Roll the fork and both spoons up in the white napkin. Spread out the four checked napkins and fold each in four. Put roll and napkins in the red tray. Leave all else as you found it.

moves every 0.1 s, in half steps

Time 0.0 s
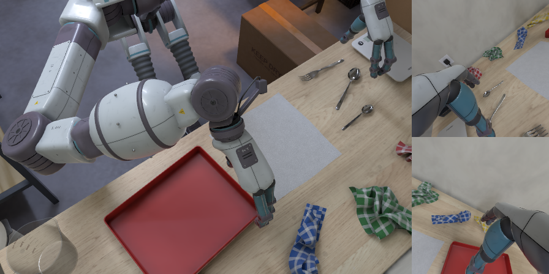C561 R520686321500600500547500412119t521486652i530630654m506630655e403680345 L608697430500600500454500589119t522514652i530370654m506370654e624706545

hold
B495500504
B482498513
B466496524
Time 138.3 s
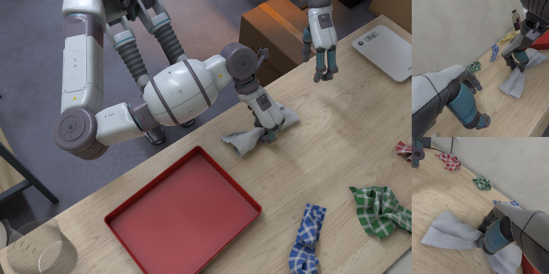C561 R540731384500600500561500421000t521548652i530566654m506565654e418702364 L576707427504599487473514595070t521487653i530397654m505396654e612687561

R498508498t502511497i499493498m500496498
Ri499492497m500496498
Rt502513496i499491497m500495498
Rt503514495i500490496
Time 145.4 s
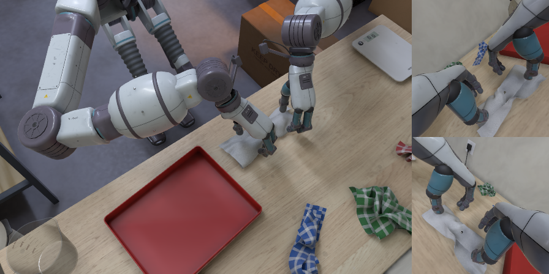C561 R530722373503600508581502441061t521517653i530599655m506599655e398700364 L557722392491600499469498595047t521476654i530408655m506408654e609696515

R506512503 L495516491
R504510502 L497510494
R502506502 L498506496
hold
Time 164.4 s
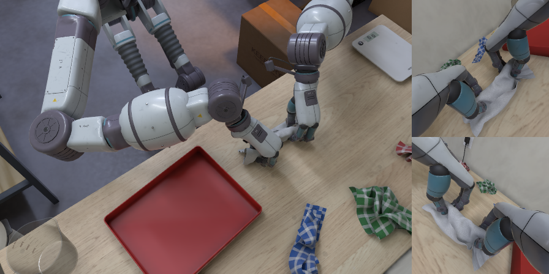C561 R536732365503600508581502441000t523545652i530568655m506564653e402706365 L561731385491600499469498595010t523457653i529425655m506429654e608701513

Rt498488501i500515500m500518501 Lt498512501i501490500m500490500
Rt498488501i500513500m500514500 Lt499512501i500491500m500489500
Rt500495501i500506500 Lt500506500i500496500m500493500
Rt500498500i500502500m500503500 Lt500502500
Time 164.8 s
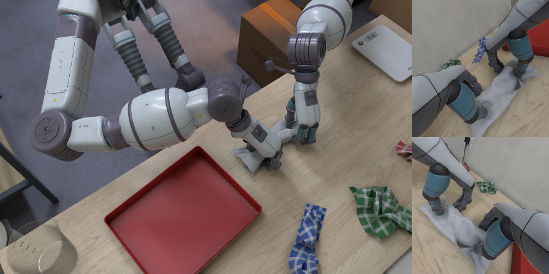C561 R536732365503600508581502441029t521533653i530583654m506582654e402706365 L561731385491600499469498595032t521469653i530415654m506417654e608701513

hold
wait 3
R500496500 L500496500
R500490500 L500490500
R500484500 L500484500
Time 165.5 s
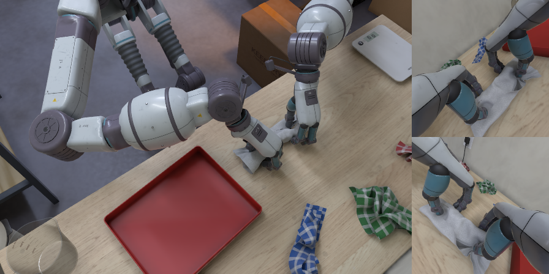C561 R536731365503600508581502441030t521533653i530583654m506583654e402705365 L561730385491600499469498595035t521470653i530415654m506415654e608700513

R500480500 L500482500
R500478500 L502480500
R500478500 L502478500
R498478498e500482496 L502478502
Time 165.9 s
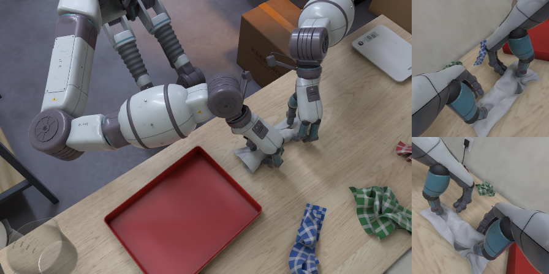C561 R536727365503600508581502441031t521533653i530583654m506583654e403704364 L562726385491600499469498595035t521470653i530415654m506415654e608699513

R496478498 L502480502
R490476497 L505480509500498498500
R482478496498500502500 L511478515
R471478491496502502500 L516476524500498498500
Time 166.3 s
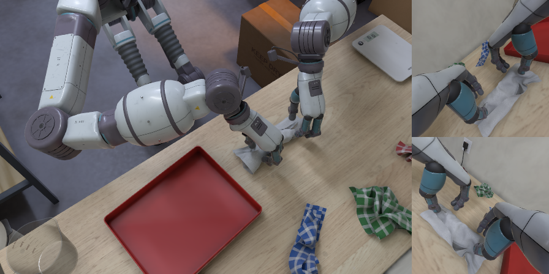C561 R534722364503600508581502441030t521533653i530583654m506583654e401700364 L563722387492600499469499595035t521470653i530415654m506415654e609697513

R463476490 L521476530500498496500
R455476490496502502500 L523476534500498496500
R451478487496504502500 L526478539502498496500e511478537
R451478487496504504500 L528478541502496496500
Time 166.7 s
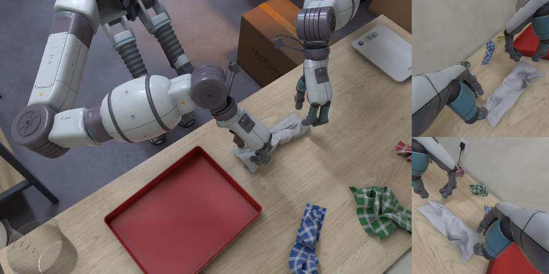C561 R525717362502600504579501439031t521533653i530583654m506583654e394698364 L568717394495600499467499594035t521470653i530415654m506415654e611694520

R451478485496502504500 L528478541503496494500
R453482490496502504500 L524482538501498494500
R455486488e461484504 L525484534500498496500
R463488490498502502500e465484505 L521488528502498496500
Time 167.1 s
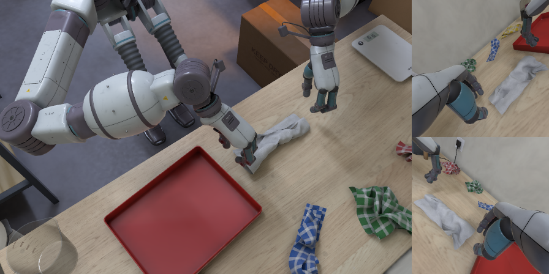C561 R516713359501600502578500438031t521533653i530583654m506583654e385695365 L573713401499600499465500594035t521470653i530415654m506415654e612691528

R473490491496502502500 L516490522
R484494495 L509494511
L504500504
hold
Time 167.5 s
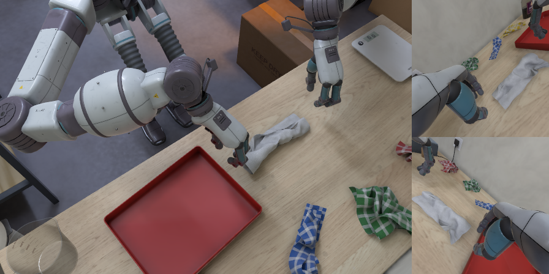C561 R511712358500600500578500437031t521533653i530583654m506583654e381693366 L576711405500600500465500594035t521470653i530415654m506415654e613690531

hold
R496500498 L493500489500496500500t500502500i500498500m500498500
R490500495500498500500 L484500478498494500500t500505500i500495500m500495500
R485500489 L475502468498492498500t500508500i500492500m500492500
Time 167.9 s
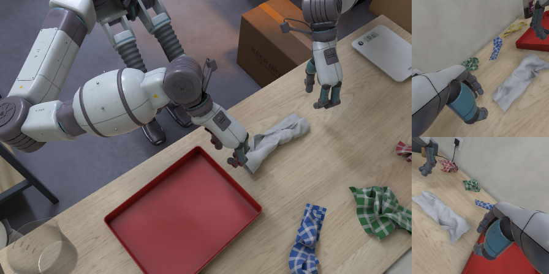C561 R511712358500600500578500437031t521533653i530583654m506583654e380693366 L575712404500600500463500593037t521471653i530413654m506413654e613690528

R483498486500496500500 L471504463498490498500t500510500i500490500m500490500
R481498486 L468506461498488498500t500511500i500489500m500489500e491498447
R481498486502496500500 L466506459498488500500t500512500i500489500m500489500e489496445
R481498486500496500500 L464506454498488498500t500512500i500489500m500489500
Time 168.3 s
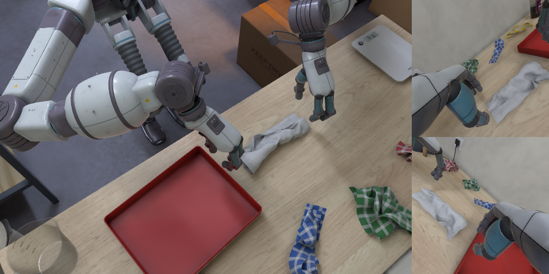C561 R507711355500600500580500440031t521533653i530583654m506583654e376693367 L568713395500600499455501589065t521484653i530399655m506399654e611690517

R481498486500496500500 L462506452496488498500t500511500i500489500m500489500
R481500486500496500500 L462508452498488498500t500509500i500491500m500491500
R481498486500496500500 L462510454498490498500i500495500
R481498486500496500500 L462510454498490498500e480500440
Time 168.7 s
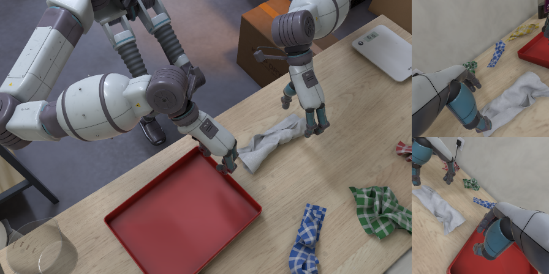C561 R503711352500600500581500442031t521533653i530583654m506583654e372693368 L560714385502600497448503585089t521496653i530387655m505387654e606691504

R483498488 L464510456498490500500e479498444
R487498491500498500500 L466510461498492500500
R491498491500498500500 L467512463498494498500
R493498493 L471512467498496498500
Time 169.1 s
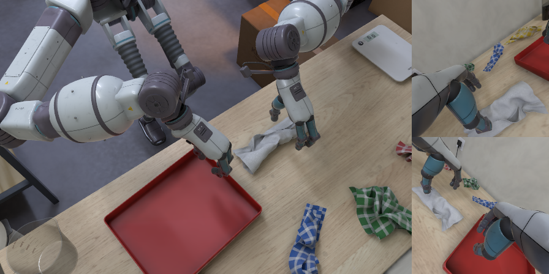C561 R500711350500600500582500443031t521533653i530583654m506583654e369693369 L553717376503600496442504582090t521497653i530387655m505387654e602692492

L474510473
R498500500 L478512478498498500500
R500500500500498500500 L478514480
L480518480e488502479
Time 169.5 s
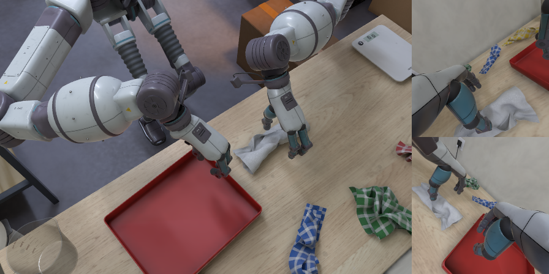C561 R499710349500600500583500444031t521533653i530583654m506583654e369693369 L548719371503600496441505581090t521497653i530387655m505387654e598693486

L480518482
L481518484
L487520489
L493518491
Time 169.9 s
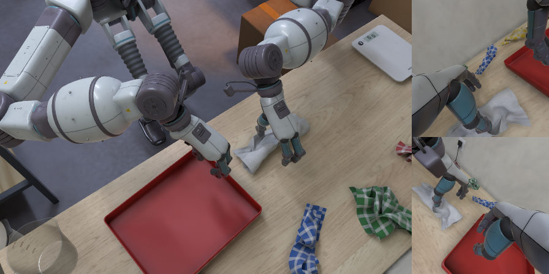C561 R499710349500600500583500444031t521533653i530583654m506583654e369693369 L544722368503600496441505581090t521497653i530387655m505387654e596695482

L494516495
L496516498
L500516500
L500516500
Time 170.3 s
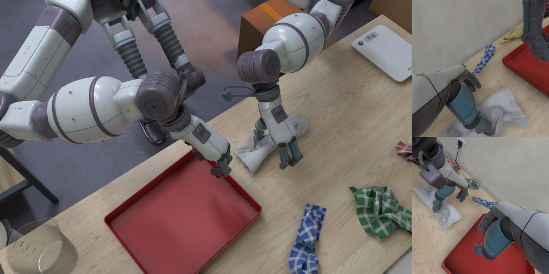C561 R499710349500600500583500444031t521533653i530583654m506583654e369693369 L543726367503600495441505581090t521497653i530387655m505387654e596697482

L500516500
L500516500
L500514500
L500510500
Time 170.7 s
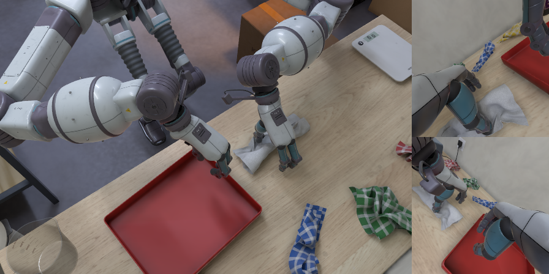C561 R499711349500600500583500444031t521533653i530583654m506583654e369693369 L544730367503600495441506581090t521497653i530387655m505387654e595699483

L500508500
hold
hold
hold
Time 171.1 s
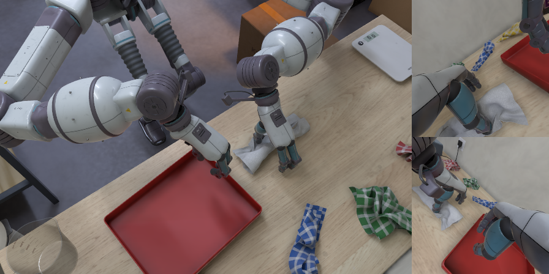C561 R499710349500600500583500444031t521533653i530583654m506583654e369693369 L544731367503600495441506581090t521497653i530387655m505387654e595699483

L498500504
L495500508
L493502509
L493502511e502496502
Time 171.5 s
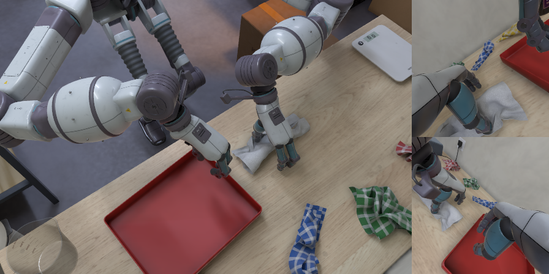C561 R499710349500600500583500444031t521533653i530583654m506583654e369693369 L542731369503600495441506581090t521497653i530387655m505387654e596700483

L493502511e504494504
L493502511
L493502511
L497502510
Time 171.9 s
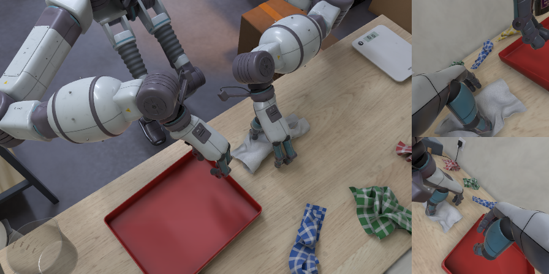C561 R499710349500600500583500444031t521533653i530583654m506583654e369693369 L541731371503600495441506581090t521497653i530387655m505387654e596699484

L501500508
L503500508
L505500509
L509500509
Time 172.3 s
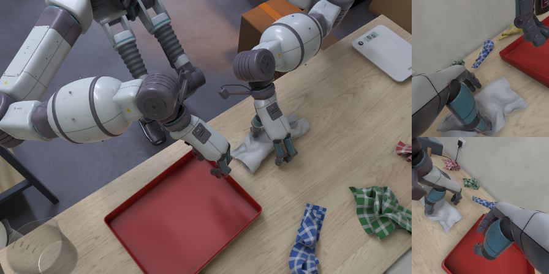C561 R499710349500600500583500444031t521533653i530583654m506583654e369693369 L542731373503600495441506581090t521497653i530387655m505387654e597699486

L513500511
L515500513
L515500513
L515500513
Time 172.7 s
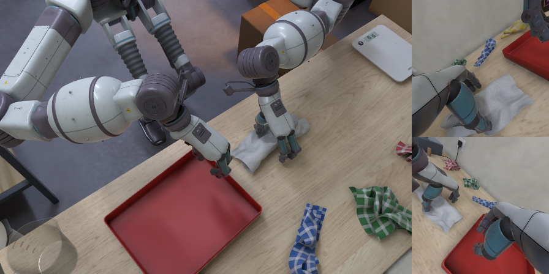C561 R499710349500600500583500444031t521533653i530583654m506583654e369693369 L545731375503600495441506581090t521497653i530387655m505387654e599700489

L515500513
L515500511
L515500511
L517500514e510494519
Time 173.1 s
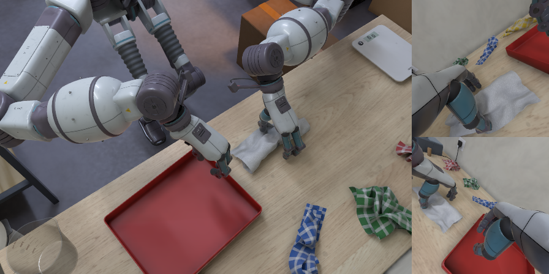C561 R499711349500600500583500444031t521533653i530583654m506583654e369693369 L548731378503600495441506581090t521497653i530387655m505387654e601700493

L517500514e510492519
L519500514
L519500514
L519500514
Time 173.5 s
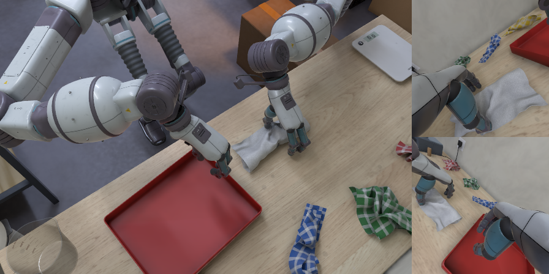C561 R499710349500600500583500444031t521533653i530583654m506583654e369693369 L552731381503600495441506581090t521497653i530387655m505387654e603699497

L517500514
L517500514
L515500511
L513500509
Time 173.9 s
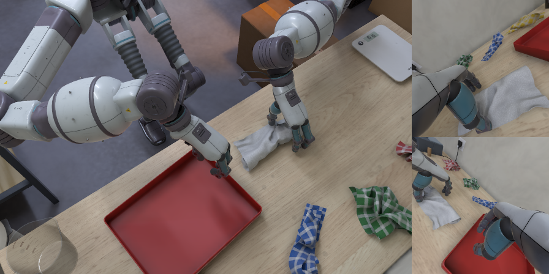C561 R499710349500600500583500444031t521533653i530583654m506583654e369693369 L555731384503600495441506581090t521497653i530387655m505387654e604699501

L511500507
L510500505
hold
hold
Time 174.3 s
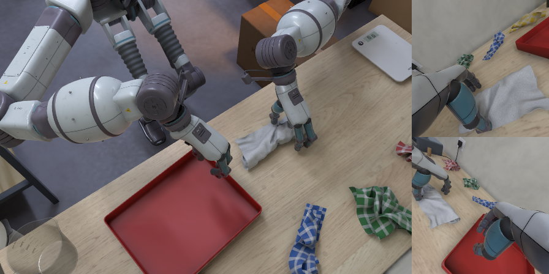C561 R499711349500600500583500444031t521533653i530583654m506583654e369693369 L557731384503600495441506581090t521497653i530387655m505387654e605699503

L500500500
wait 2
L496500504t500498500i500502500m500502500
L491500507t500495500i500505500m500505500
L489500509t500492500i500508500m500509500
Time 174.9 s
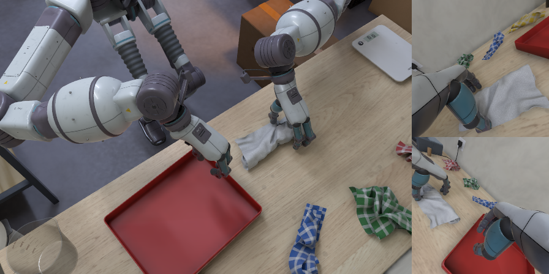C561 R499711349500600500583500444031t521533653i530583654m506583654e369693369 L556731385503600495441506581083t521494653i530391655m505390654e605700503

L487498509t500490500i500510500m500510500
L489498509t500489500i500511500m500511500e502492500
L491498509t500490500i500511500m500511500
L493494509t500490500i500511500m500511500
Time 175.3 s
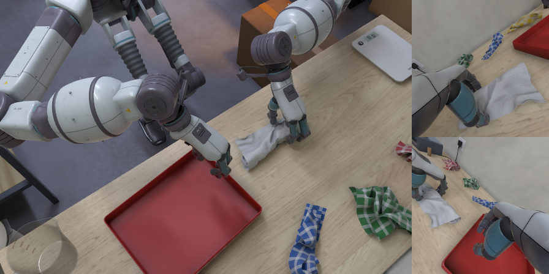C561 R499711349500600500583500444031t521533653i530583654m506583654e369693369 L554731387503600495441506581057t521481653i530404655m506404654e605699503

L493490507t500491500i500505500m500506500
L495484506t500492500i500505500m500505500
L495480506t500498500i500504500m500504500
L496476504t500501500i500501500m501500500
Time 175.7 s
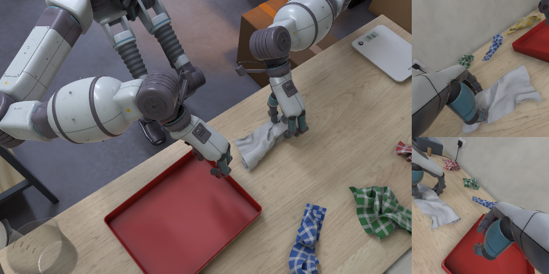C561 R499710349500600500583500444031t521533653i530583654m506583654e369693369 L553727389503600495441506581043t521474653i530411655m506411654e606698503

L496476504t501489498i500508499m500504499
L499476506t502478495i500514497m500507498
L503478510502502500500t500501500i500501500m499500500
L512478517502504500500t499508502i500494501m500498501
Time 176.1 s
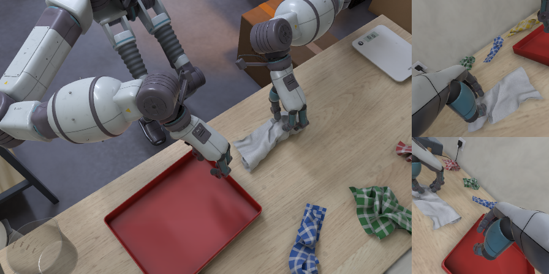C561 R499711349500600500583500444031t521533653i530583654m506583654e369693369 L553723390503600496442505581023t523461651i530420653m506415653e606696503

L522478524502508500500
L533478531502510502500e519482554
L539478536502512502500
L544478540502512502500t500501500
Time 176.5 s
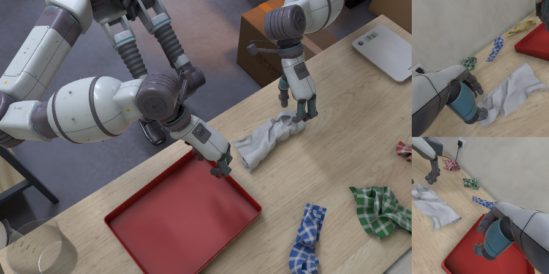C561 R499710349500600500583500444031t521533653i530583654m506583654e369693369 L559718396502600497447504585039t521471654i530412655m506412654e609692513

L548480543502514502500
L552480543504514502500
L550482543504514502500
L546484541502514502500e510486567
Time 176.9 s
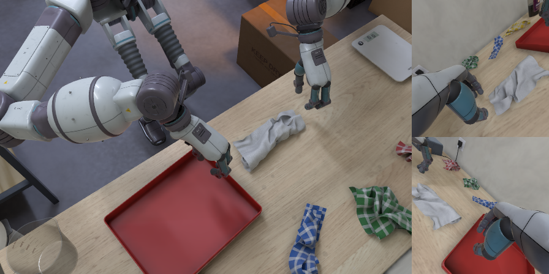C561 R499711349500600500583500444031t521533653i530583654m506583654e369693369 L570714406501600499458502591040t521472653i530412655m506412654e612691527

L543486536502512500500
L535488529502510500500
L528490523502508502500
L515496511
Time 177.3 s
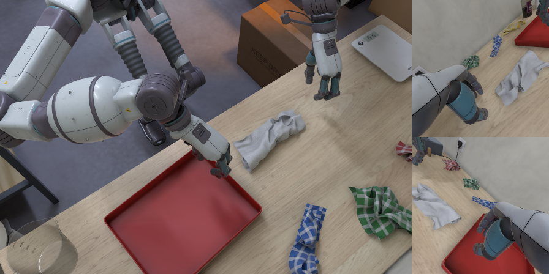C561 R499710349500600500583500444031t521533653i530583654m506583654e369693369 L577711412500600500464500593040t521472653i530412655m506412654e614689538

hold
L500500500
L500500500
L500500498t500501500i500499500m500499500
L495502487498496498500t500505500i500495500m500495500
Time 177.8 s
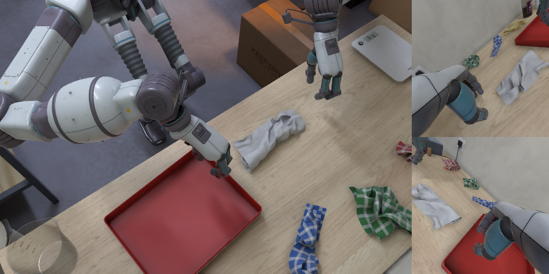C561 R499710349500600500583500444031t521533653i530583654m506583654e369693369 L577711412500600500464500593040t521472653i530412655m506412654e614689539

L490504473496492498500t500508500i500492500m500492500
L485506462496488498500t500511500i500490500m500490500
L486508455496484498500t500511500i500489500m500489500
L485510450494482495500t500511500i500489500m500489500
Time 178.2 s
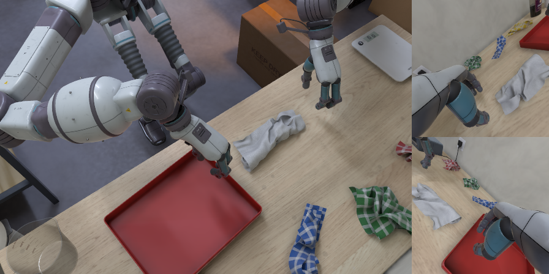C561 R499710349500600500583500444031t521533653i530583654m506583654e369693369 L575713405501600497456503590062t521483654i530401655m506400654e613690530

L481512450492482495500t500511500i500489500m500489500e491504443
L481512450492484495500m500493500e489502443
L482512452494486495500e489506445
L482516456496488498500e489510449
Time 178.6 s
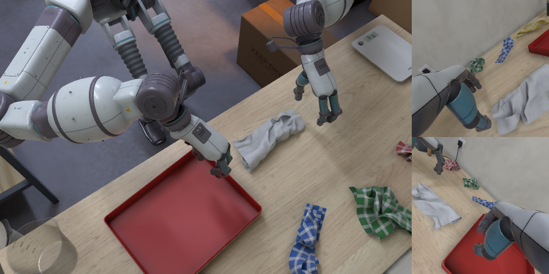C561 R499710349500600500583500444031t521533653i530583654m506583654e369693369 L571715394505600493446508584083t521494654i530390655m506390654e611691518

L483516462496490498500
L487514471496492498500
L488514481
L489518487
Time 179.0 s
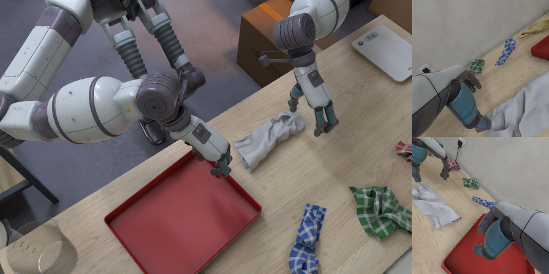C561 R499711349500600500583500444031t521533653i530583654m506583654e369693369 L568718387506599492441510580084t521494654i530390655m506390654e609693511

L491520487
L493522489
L495520491
L496518496
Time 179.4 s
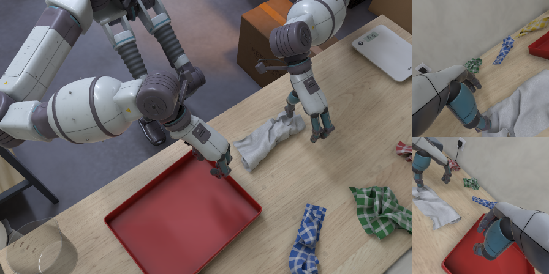C561 R499711349500600500583500444031t521533653i530583654m506583654e369693369 L567723385506599492441510580084t521494654i530390655m506390654e608696508

L498516498
L500518500
L500518500
L502516500e502500504
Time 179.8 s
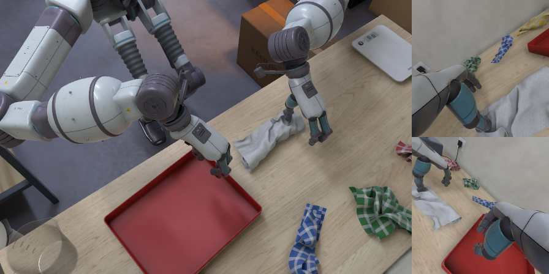C561 R499710349500600500583500444031t521533653i530583654m506583654e369693369 L566726385506599491442510580084t521494654i530390655m506390654e607698509

L502514500
L500510502
L498508502
L500504500
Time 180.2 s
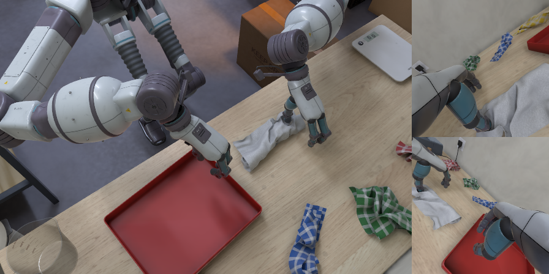C561 R499710349500600500583500444031t521533653i530583654m506583654e369693369 L566729385506599491442511580084t521494654i530390655m506390654e607698509

hold
hold
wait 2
L498502502
L498502504
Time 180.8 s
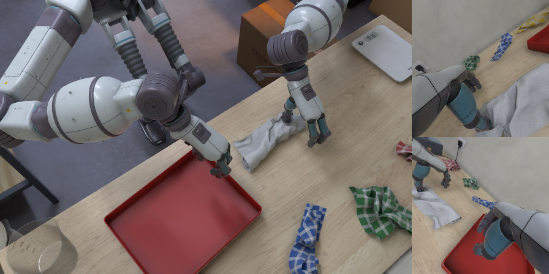C561 R499710349500600500583500444031t521533653i530583654m506583654e369693369 L566729385506599491442511580084t521494654i530390655m506390654e607698509

L497504508
L495504510
L493504511
L493504511
